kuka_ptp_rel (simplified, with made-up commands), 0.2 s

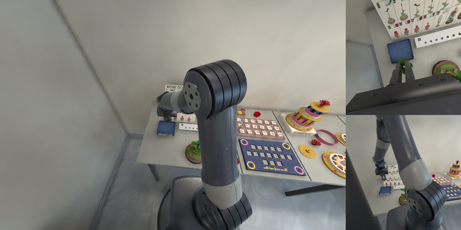R joints -33 35 94 -15 36 41, 489 240 223, 31 2 -95, 4 -100 -1, 11. Torso joints 583. Base. Head 6 50. Camera 19 163 824, 63 6 -77, 10 -100 0

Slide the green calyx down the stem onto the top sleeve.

PTP_REL {A1 0.00, A2 0.13, A3 -0.15, A4 0.02, A5 0.06, A6 -0.03}
GRIP(8.9)
SET_base({forward -43.0, left -37.1, turn_left 0.00})
